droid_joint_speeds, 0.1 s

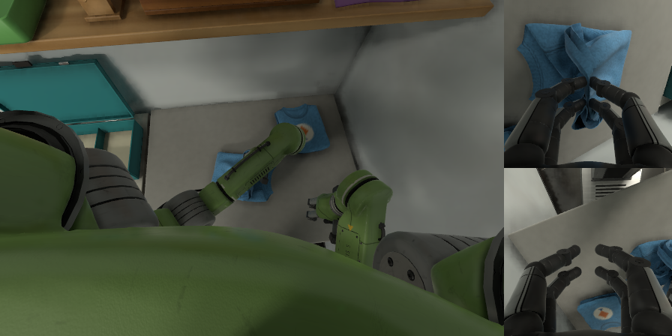R joints -7 -66 52 127 117 151 34, 215 -181 965, 0 0 -100, 0 100 0, 19, tips 18 -18 146, 18 18 147, -18 18 146, -18 -18 146. L joints -40 -31 70 61 96 155 64, 342 67 902, -4 38 -92, -9 92 38, 0, tips 18 7 147, 18 -8 147, -18 -9 146, -18 8 147. Torso joints 782. Base. Camera 85 10 1602, 35 7 -94, 20 -98 0

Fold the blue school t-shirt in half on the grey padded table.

[0.00, 0.00, 0.00, 0.00, 0.00, 0.00, 0.00, 0.85, 0.000, 0.000, 0.000, 0.000, 0.000, 0.000, 0.000, 0.000, 0.000, 0.000, 0.000, 0.000, -0.19, 0.37, -0.33, -0.25, -0.07, -0.04, 0.24, 1.00, 0.000, 0.000, 0.000, 0.000, 0.000, 0.000, 0.000, 0.000, 0.000, 0.000, 0.000, 0.000, 0.000, 0.000, 0.000, 0.00]
